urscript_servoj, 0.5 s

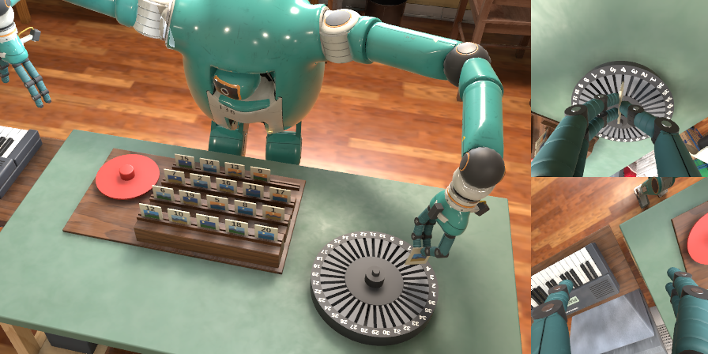R joints -48 83 90 114 -74 105 131, 272 -522 192, 0 0 -100, 48 88 0, 126, tips 0 -75 146, 12 74 147, -12 74 147. L joints 110 86 -86 68 -63 85 27, 567 441 116, 2 -23 -97, 93 36 -7, 0, tips 0 7 144, 12 -6 146, -12 -6 146. Torso joints 389. Base. Camera 1322 217 1039, -70 -9 -71, -14 99 0
servoj([-0.8333, 1.4546, 1.5690, 1.9943, -1.2929, 1.8289, 2.2850]) # right
rq_move(0) # right
set_thumb([0.000, -0.075, 0.146]) # right
set_index([0.012, 0.074, 0.147]) # right
set_middle([-0.012, 0.074, 0.147]) # right
servoj([1.9164, 1.5017, -1.5044, 1.1901, -1.0949, 1.4781, 0.4640]) # left
rq_move(255) # left
set_thumb([0.000, 0.007, 0.144]) # left
set_index([0.012, -0.006, 0.146]) # left
set_middle([-0.012, -0.006, 0.146]) # left
set_torso([0.389])
set_base([0.000, 0.000, 0.0000])

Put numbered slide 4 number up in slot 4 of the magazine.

servoj([1.8693, 1.4887, -1.5090, 1.1909, -1.0895, 1.4387, 0.4542]) # left
set_thumb([0.000, -0.021, 0.125]) # left
set_index([0.012, 0.020, 0.130]) # left
set_middle([-0.012, 0.019, 0.132]) # left
set_base([0.000, 0.000, 0.0001])
